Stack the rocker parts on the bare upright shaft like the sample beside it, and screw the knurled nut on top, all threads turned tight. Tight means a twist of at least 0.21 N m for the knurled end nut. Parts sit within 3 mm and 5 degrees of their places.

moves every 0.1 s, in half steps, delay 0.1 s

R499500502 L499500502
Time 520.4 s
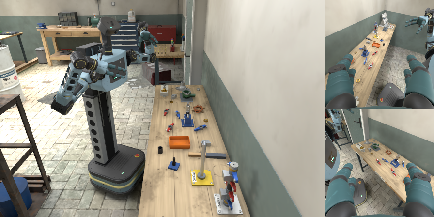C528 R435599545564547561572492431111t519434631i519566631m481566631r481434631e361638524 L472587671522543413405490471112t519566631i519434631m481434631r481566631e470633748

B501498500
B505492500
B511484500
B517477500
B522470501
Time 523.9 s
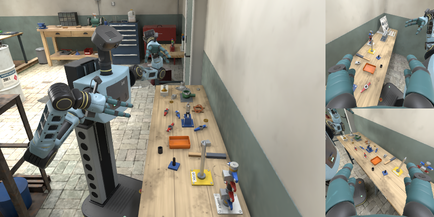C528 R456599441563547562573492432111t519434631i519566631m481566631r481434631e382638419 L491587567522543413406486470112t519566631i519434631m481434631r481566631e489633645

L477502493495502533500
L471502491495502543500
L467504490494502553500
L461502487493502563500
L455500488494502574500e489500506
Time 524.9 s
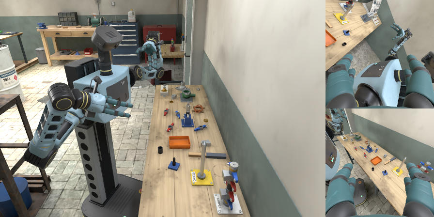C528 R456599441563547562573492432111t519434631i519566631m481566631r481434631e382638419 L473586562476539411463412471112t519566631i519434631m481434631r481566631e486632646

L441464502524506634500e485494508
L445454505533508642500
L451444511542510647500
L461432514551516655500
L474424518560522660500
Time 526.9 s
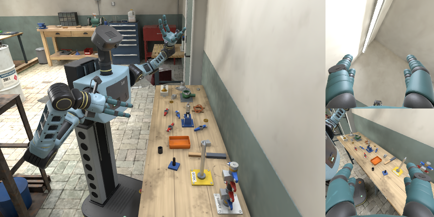C528 R455599441563547562573492432111t519434631i519566631m481566631r481434631e382638419 L520548559524432431434436540112t519566631i519434631m481434631r481566631e475628653

L581714464565536648500e458524509
L506718471565552636500e453516512
L441698489561564619500e451512511
L452632559552542571500e440510512
L539534681544484495500e426514510
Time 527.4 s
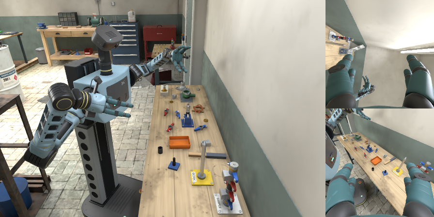C528 R456599441563547562573492432111t519434631i519566631m481566631r481434631e382638419 L525590555530500405524403508112t519566631i519434631m481434631r481566631e465632655

L618454810546424429500e413512506
L627414908560386396500e402510503
L568408960573368400500e393506498
L483416974583364419500e392498494
L395428959588364441500e391492488
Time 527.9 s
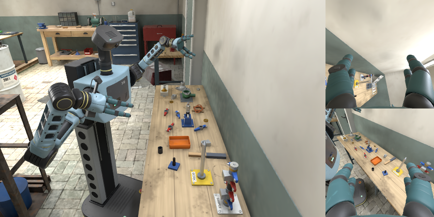C528 R456599442563547562573492432111t519434631i519566631m481566631r481434631e382638419 L544578634585500448477409464112t519566631i519434631m481434631r481566631e445634655

L322444925588368465500e398488483
L297482861586380495500e412484482
L341540764576406531500e442486487
L415590667560436557500e473488495
L472616600544456572500e497494500
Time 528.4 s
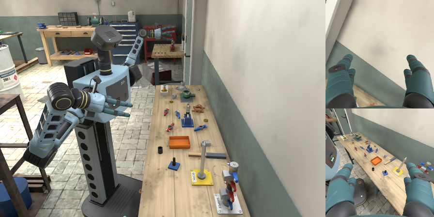C528 R455599442563547562573492432111t519434631i519566631m481566631r481434631e382638419 L514576700599505516516445418112t519566631i519434631m481434631r481566631e431632653

L495618567532468573500e506496502
L494608553526474570500e513494506
L486592544520480562500e515498505
L483576535517482554500e515498505
L481560528513486546500e509498502
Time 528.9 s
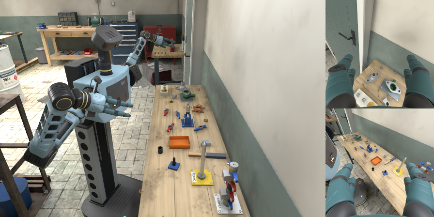C528 R455599442563547562573492432111t519434631i519566631m481566631r481434631e382638419 L511600714581544539551480416112t519566631i519434631m481434631r481566631e432631653

L483546523510488538500e507494504
L483534517509490529500e506498502
L488522511506492521500e506498502
L492512506
hold
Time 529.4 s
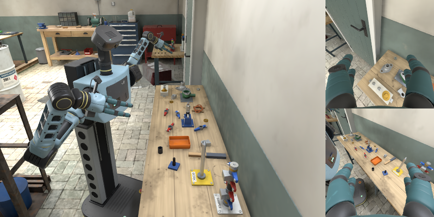C528 R455599442563547562573492432111t519434631i519566631m481566631r481434631e382638419 L507609719565558549560499420112t519566631i519434631m481434631r481566631e434631654

hold
hold
L500530476501510498500t500491500i500510500m500510500r500490500e506544490
L502562452503522497500t500488500i500512500m500512500r500488500e515590476
L505590427504534495500t500489500i500512500m500512500r500488500e520622459
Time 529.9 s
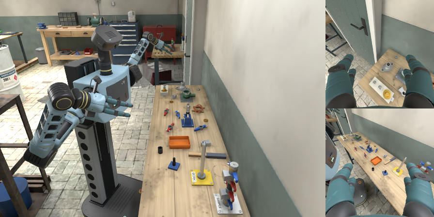C528 R455599442563547562573492432111t519434631i519566631m481566631r481434631e382638419 L507613716567558546557500418102t519559632i519441632m481441632r481559632e434637652

L505606415502540494500t500489500i500511500m500511500r500489500e506624444
L504614406501542496500t500489500i500511500m500511500r500489500
L505618402501544496500t500489500i500511500m500511500r500489500
L504618400501544496500t500489500i500511500m500511500r500489500e463582421
L504618400500544494500t500489500i500511500m500511500r500489500e463572418
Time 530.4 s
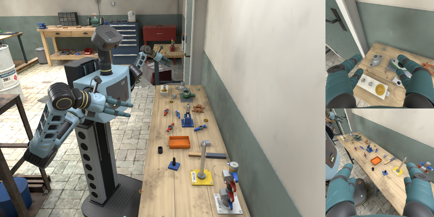C528 R455599442563547561573492432111t519434631i519566631m481566631r481434631e382637419 L509636697580554527531501405071t519543631i519456631m481456631r481544631e432660639

L504618400500544494500t500489500i500511500m500511500r500489500
L504618400500544494500t500494500i500511500m500511500r500489500
L504618400500544494500t500493499i500511499m500511499r500489499
L504618400498544493500t500497500i500504500m500504500r500496500
L504618400497544495500t500490498i500512497m500512497r500488497
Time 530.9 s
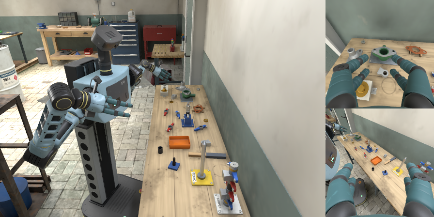C528 R455599442563547561573492432111t519434631i519566631m481566631r481434631e382637419 L510661676586551502502502400045t519531631i519470631m481470631r481530631e427673620

L504614403495544493500t500499500i500499500m500499500r500501500
L503602413497538495500t500501500i500499500m500499500r500501500
L503584429497532495500
L502554454
hold
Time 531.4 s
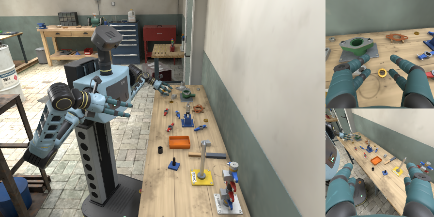C528 R455599441563547562573492432111t519434631i519566631m481566631r481434631e382638419 L511680659586547480477500403043t519530631i519471631m481471631r481529631e426677608

L498510493r500501500
L498504499500502500500
hold
hold
hold
L513516500
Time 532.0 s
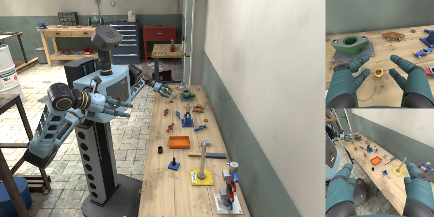C528 R455599441563547562573492432111t519434631i519566631m481566631r481434631e382638419 L511681658586547478475500403044t519530631i519470631m481470631r481530631e426678607

L524534500
L531550498
L528556498
L518552497
L508544499t500494500i500506500m500506500r500494500
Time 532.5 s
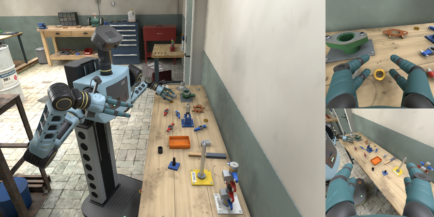C528 R455599441563547562573492432111t519434631i519566631m481566631r481434631e382638419 L516690657586547478475500403044t519530631i519470631m481470631r481530631e429679606

L502530501t500488500i500512500m500512500r500488500
L500518500t500488500i500512500
L500512500t500494500i500505500m500505500r500494500
Lt500498499i500504498m500505498r500495498
Lt500496498i500508497m500511496r500489496
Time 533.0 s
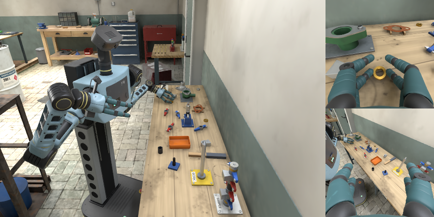C528 R455599441563547562573492432111t519434631i519566631m481566631r481434631e382638419 L516694657586547478475501403022t519519631i519481631m481478631r481522631e429679605

Lt500493497i500513495m500517494r500484494
L499506502
hold
Li500503499m500515495
hold
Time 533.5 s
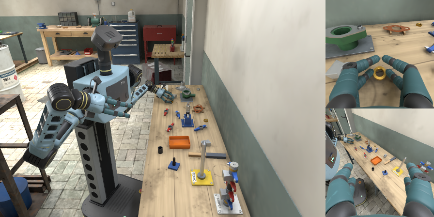C528 R455599441563547562573492432111t519434631i519566631m481566631r481434631e382638419 L516694657586547478475501403003t519512628i519493626m481479631r481521630e429680605

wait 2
Lr500485495
hold
L501494498499502502500
L505472488499508502500
L515442468500516500500
L525416440500528500500
L535404414500538500500
L540404395500544500500
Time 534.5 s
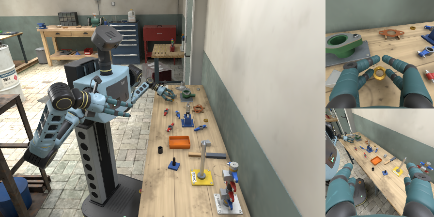C528 R455599442563547562573492432111t519434631i519566631m481566631r481434631e382638419 L519685650583547470465500406003t519512628i519493626m481479631r481521630e430678609

L542408383501548498500
L543412376501548498500
L542418372500548500500
L541422366498546499500e560496538
L540426365498546499500e568496535
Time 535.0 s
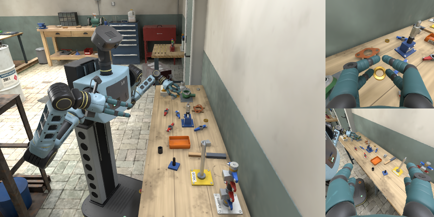C528 R455599442563547562573492432111t519434631i519566631m481566631r481434631e382638419 L528666625568548445437501422003t519512628i519493626m481479631r481521630e437677617

L538428361498544499500
L536432360500542500500
L533436357500540500500
L532440356498538499500
L530444355497536500500
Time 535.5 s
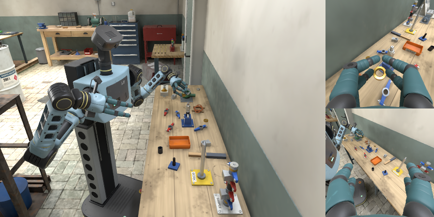C528 R456599441563547562573492432111t519434631i519566631m481566631r481434631e382638419 L536652595549548427417501445003t519512628i519493626m481479631r481521630e454675625

L529448353497534500500
L526450351497532500500
L524454349498530499500
L521458347498528499500
L518462347498526499500e612460475
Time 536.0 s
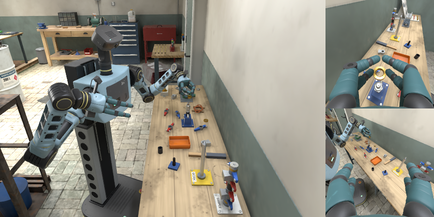C528 R456599441563547561572492432111t519434631i519566631m481566631r481434631e382638419 L542642563529548418406500466003t519512628i519493626m481479631r481521630e476668628

L517464346497524500500e609464456
L514468346497522500500e605468437
L513470344497518500500e596470419
L510474342498516499500
L508478341498514499500
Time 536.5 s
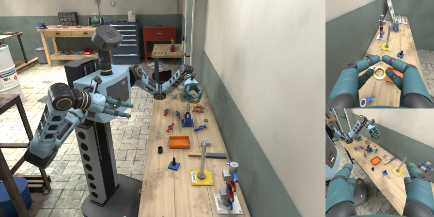C528 R456599441563547561572492432111t519434631i519566631m481566631r481434631e382638419 L545636531515548414402499482003t519512628i519493626m481479631r481521630e498661615

L504482339498514499500
L501486340497512497500
L498490340497508497500
L495494340498506499500
L492498340
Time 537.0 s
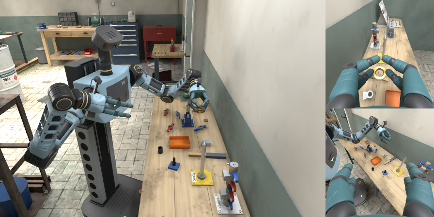C528 R456599441563547561572492432111t519434631i519566631m481566631r481434631e382638419 L546633497507548412400499491003t519512628i519493626m481479631r481521630e508655591

L491502339
L487506344
L485508352497498497500
L485508371497496497500
L486508393
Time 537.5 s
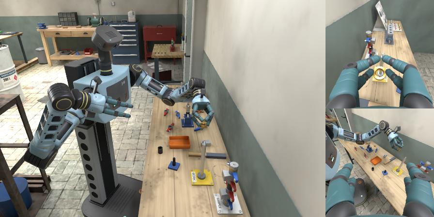C528 R456599441563547562573492432111t519434631i519566631m481566631r481434631e382638419 L545635464506548412400499492003t519512628i519493626m481479631r481521630e509648567

L490506423498496496500
L493504457
hold
hold
hold
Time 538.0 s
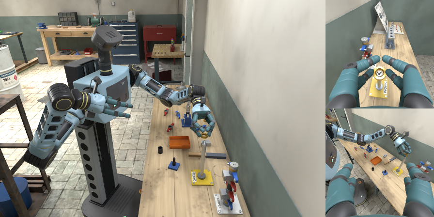C528 R456599441563547562573492432111t519434631i519566631m481566631r481434631e382638419 L544636452508547412400500491003t519512628i519493626m481479631r481521630e507645560

hold
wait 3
L499498504
L498496506
hold
hold
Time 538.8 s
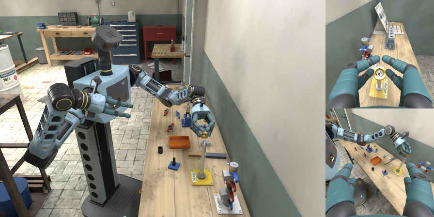C528 R456599441563547562573492432111t519434631i519566631m481566631r481434631e382638419 L543636452509547412400500490003t519512628i519493626m481479631r481521630e507646560

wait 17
L501518493
L502534486
L502544486
L501542493
L500542500
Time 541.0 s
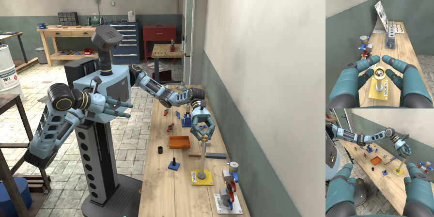C528 R456599441563547562573492432111t519434631i519566631m481566631r481434631e382638419 L544641449508547412400500491003t519512628i519493626m481479631r481521630e506647559

L500548503
L499568504
L499586504
L497600503
L497606503
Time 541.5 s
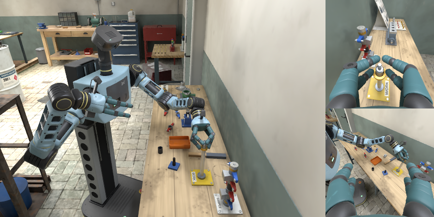C528 R456599441563547562573492432111t519434631i519566631m481566631r481434631e382638419 L544655449509547412400500491003t519512628i519493626m481479631r481521630e502654561

L497610503
L497608503
L497608503
L497604503
L497588503
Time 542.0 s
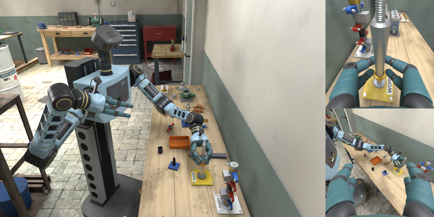C528 R456599441563547562573492432111t519434631i519566631m481566631r481434631e382638419 L544678449508547412400500491004t519512628i519492627m481479631r481521630e497660561

L497566503
L499540504t500504501i500495501m500510497r500491497
L497520503t500512503i500485504m500499500r500501500
L497506503t500517503i500479504m500492500r500508500
L497498503t500515502i500481503m500490500r500509500
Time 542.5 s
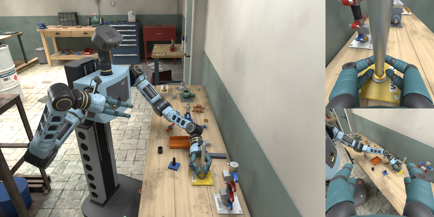C528 R456599441563547562573492432111t519434631i519566631m481566631r481434631e382638419 L544689449509547412400500491017t519519630i519485629m481478631r481522631e495662560

Lm500491501r500509501
L499492504m500495500r500505500
L498480514t500501500m500499500r500502500
L498468527e512506529
L495466549
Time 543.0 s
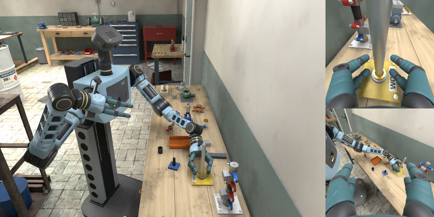C528 R456599441563547562573492432111t519434631i519566631m481566631r481434631e382638419 L544687450509547412400500490044t519530631i519470631m481469631r481531631e496663563

L493470563
L494478566499500502500
L493486557
L496492539
hold
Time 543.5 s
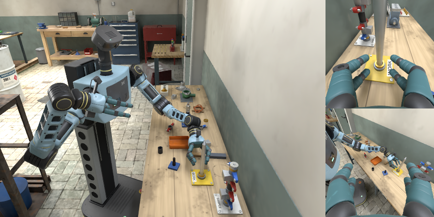C528 R456599441563547562573492432111t519434631i519566631m481566631r481434631e382638419 L543683461509547412401500490044t519530631i519470631m481469631r481531631e496667574

hold
L499498504
hold
hold
L492462503500506500500
L485422505500514500500
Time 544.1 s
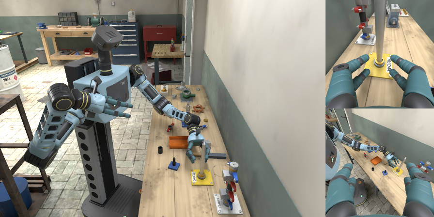C528 R456599441563547562573492432111t519434631i519566631m481566631r481434631e382638419 L542682463508547412400500490044t519530631i519470631m481469631r481531631e496667575

L478384507500518500500
L474364506500518500500
L471354506500514500500
L469350505
L468350504500502500500
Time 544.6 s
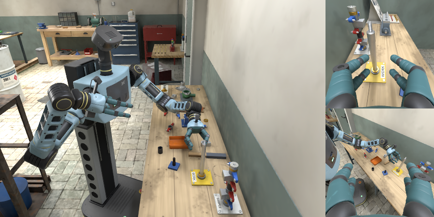C528 R456599441563547562573492432111t519434631i519566631m481566631r481434631e382638419 L538657464499547412400500501044t519530631i519470631m481469631r481531631e503659574

L466350503500496500500e537440476
L465350501500490500500
L466352503500486500500
L470368501500484500500
L473390501499486502500
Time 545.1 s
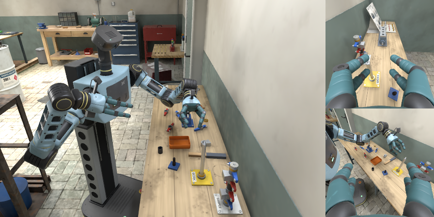C528 R456599441563547562573492432111t519434631i519566631m481566631r481434631e382638419 L531626464504547412400500496044t519530631i519470631m481469631r481531631e510647568

L482430500497490500500
L490464502
hold
L499496504500500500500
hold
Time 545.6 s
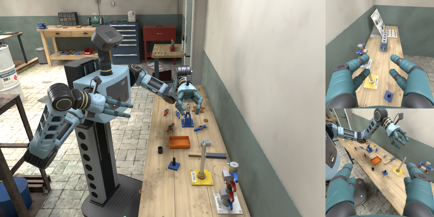C528 R456599441563547562573492432111t519434631i519566631m481566631r481434631e382638419 L528615463509547412400500490044t519530631i519470631m481469631r481531631e511642565

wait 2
L502498504
L511498512499498502500
L531498529500494503500
L555500553501492508500
L580500582501488511500e511506539
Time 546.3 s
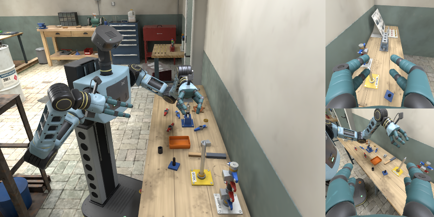C528 R455599441563547562573492432111t519434631i519566631m481566631r481434631e382638419 L531615466510547412401499488044t519530631i519470631m481469631r481531631e512642568

L602498612503484515500e512508550
L618498642501480517500e512510563
L629496675500478518500e513508577
L630494710499476520500e511508591
L623490746497474519500e506506606
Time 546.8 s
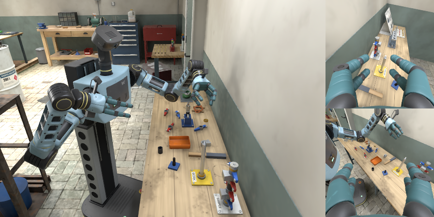C528 R456599441563547562573492432111t519434631i519566631m481566631r481434631e382638419 L554615492515549414404487476044t519530631i519470631m481469631r481531631e514645582

L607482780495474515500e499502618
L580474809494476510500e488498630
L542464832490476505500
L496454842490476497500
L455446834492474488500e438488663
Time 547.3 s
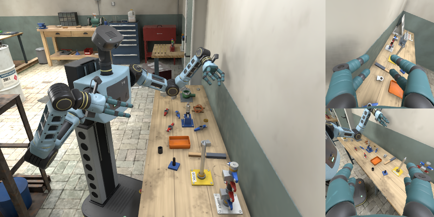C528 R456599441563547562573492432111t519434631i519566631m481566631r481434631e382638420 L573610553526545415411477461044t519530631i519470631m481469631r481531631e511645609

L430450802497468482500e418488659
L438464753499462480500e407492639
L466486708500454482500e405500611
L501510683500444484500e406508585
L520526679503438487500e409510569
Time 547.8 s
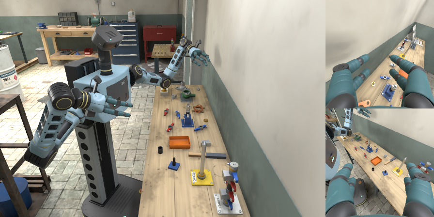C528 R455599442563547562573492432111t519434631i519566631m481566631r481434631e382638419 L564603610552537423422485440044t519530631i519470631m481469631r481531631e493646636

L522530686507434485500e409506559
L510524691514432483500e410500555
L494514688520434486500e410492549
L476506675522440490500e414486545
L456506655520446499500e416482539
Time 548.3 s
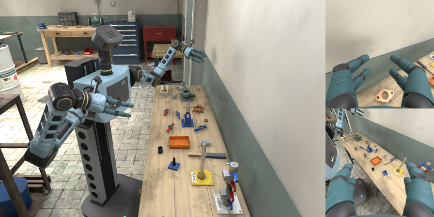C528 R456599442563547562573492432111t519434631i519566631m481566631r481434631e382638419 L567608649584533457455496411045t519530631i519470631m481469631r481531631e474645647

L440512633515452507500e416482533
L426516610508458515500e414480529
L416518591503464521500e414476523
L411516576499466523500e416472520
L410508562498470524500e422466517
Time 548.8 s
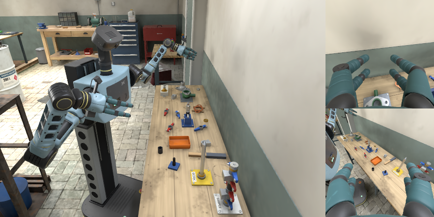C528 R456599442563547562573492432111t519434631i519566631m481566631r481434631e382638419 L554612675590542486484501401045t519530631i519470631m481469631r481531631e457641653

L413500552499472523500e430466514
L422490541499474520500e440462512
L433486532501478517500e448464508
L445482524501482514500e458464506
L456482517501484511500e468470504
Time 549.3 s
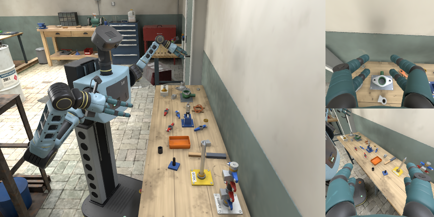C528 R455599442563547562573492432111t519434631i519566631m481566631r481434631e382638419 L538612684584554501502499400045t519530631i519470631m481469631r481531631e446636655

L467484511501488508500e479476503
L478488507e483484501
L489492504502496501500
L496498502502498501500
hold
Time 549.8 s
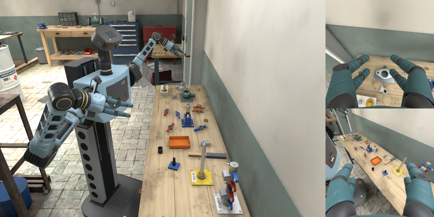C528 R455599442563547562573492432111t519434631i519566631m481566631r481434631e382638419 L532609687581559508510500401045t519530631i519470631m481469631r481531631e441631655

hold
hold
hold
L498498499
L498500496
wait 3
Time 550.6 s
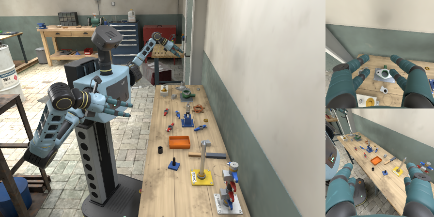C528 R455599442563547562573492432111t519434631i519566631m481566631r481434631e382638419 L532609686580559509510500401045t519530631i519470631m481469631r481531631e441631655

L498504496500502500500r500499500
L498524472500514500500e507534492
L495550445500526500500e517568483
L492574417500540500500e522594471
L491588400499548502500e507592464
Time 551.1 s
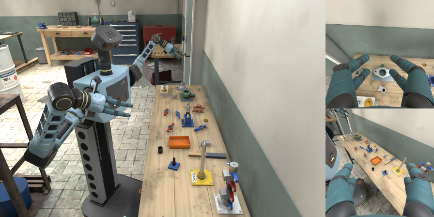C528 R455599442563547562573492432111t519434631i519566631m481566631r481434631e382638419 L531616679581559499499500400045t519530631i519470631m481469631r481530631e442640653

L493596388499554502500
L490600386499558502500
L489602385499558502500
L489602385499558502500
L490600383499558502500e466540466
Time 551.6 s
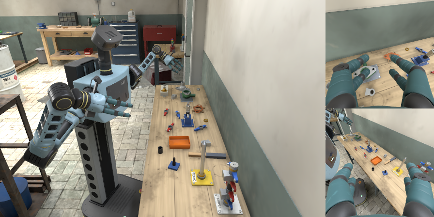C528 R455599442563547562573492432111t519434631i519566631m481566631r481434631e382637419 L529636655574559469461501408045t519530631i519470631m481469631r481530631e439655644

L490600383500558500500e468532467
L487602383499558502500
L486600385497558500500
L486602385497556500500
L489600385497556500500
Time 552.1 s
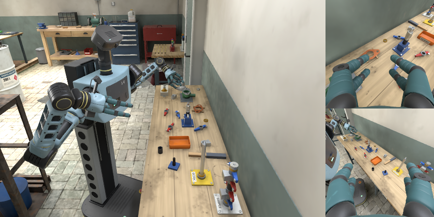C528 R455599442563547562573492432111t519434631i519566631m481566631r481434631e382638419 L527658630556559442428501431045t519530631i519470631m481469631r481530631e434662637

L487602386499556502500
L486598388500556500500
L486588400500550500500
L487572417499542502500
L492546448499526502500
